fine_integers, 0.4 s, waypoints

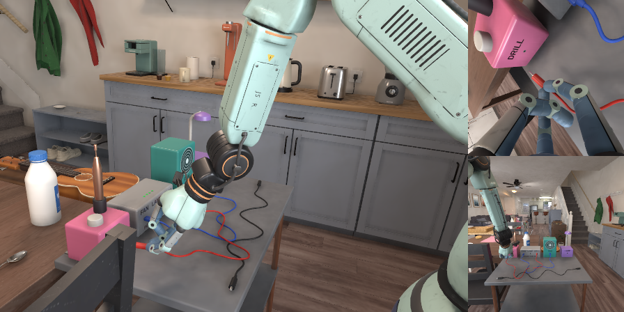R 514 -110 57, 57 11 -81, -81 -6 -58, 12, tips 0 28 102, 7 0 144, -7 0 144. Base. Camera 242 441 471, 19 -92 -34, -97 -23 6
51413,-10974,5696,-19282,17451,-4949,1220,0,2838,10222,699,25,14369,-693,20,14362,0,0,0

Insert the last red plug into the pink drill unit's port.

53466,-11237,5068,-17786,19478,-5097,1168,0,2810,10244,-600,-97,13619,631,-166,13611,-1,-13,1
